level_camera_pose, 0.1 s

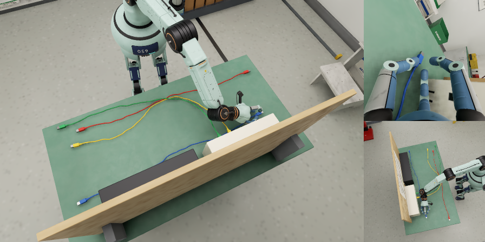R 406 981 503, 85 47 26, 47 -44 -76, 26, tips 0 -21 146, 18 11 146, -18 11 146. Base. Camera 1018, 4 91 42, 100 -4 0
R602745376585547526547456424026t500500500i500500500m500500500 B500500500

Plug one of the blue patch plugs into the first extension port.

R604747377585547525547456423026i499499500
